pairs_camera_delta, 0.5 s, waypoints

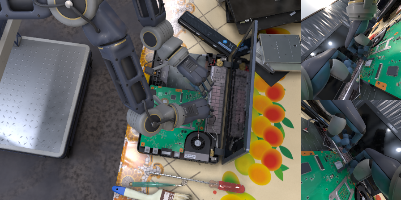R 153 33 948, 41 20 89, 87 -38 -32, 0, tips 17 37 67, 15 38 104, 5 37 62, -8 34 56. L 153 -18 945, 48 64 61, -51 -36 78, 0, tips 18 -37 68, 14 -40 105, 5 -37 62, -9 -34 56. Camera 936, -2 -34 -94

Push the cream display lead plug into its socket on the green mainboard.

R: position x=+0 y=+0 z=+0 thumb thumb_x=+0 thumb_y=+0 thumb_z=+0 index index_x=+0 index_y=+2 index_z=+0 middle middle_x=+0 middle_y=+0 middle_z=+0 ring ring_x=+0 ring_y=+0 ring_z=+0 | L: position x=+6 y=+17 z=+6 rotation rx=-1.9 ry=+1.0 rz=+10.8 thumb thumb_x=+0 thumb_y=+0 thumb_z=+0 index index_x=+0 index_y=+0 index_z=+0 middle middle_x=+0 middle_y=+0 middle_z=+0 ring ring_x=+0 ring_y=+0 ring_z=+0
